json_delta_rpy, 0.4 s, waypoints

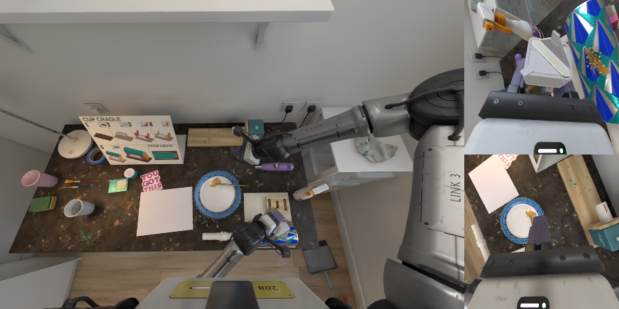R 444 -16 302, 18 69 -70, 97 -25 0, 0. L 194 -175 198, 28 -74 -61, -61 36 -71, 45. Base. Head 0 69. Camera 216 0 864, 36 0 -93, 0 -100 0

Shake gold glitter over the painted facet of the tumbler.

{"right": {"position": {"x": 0.3, "y": 0.1, "z": 0.1}}, "left": {"position": {"x": 3.6, "y": 0.0, "z": 1.2}, "rotation": {"roll": -3.6, "pitch": 8.3, "yaw": 1.1}, "grip": 0.37}}
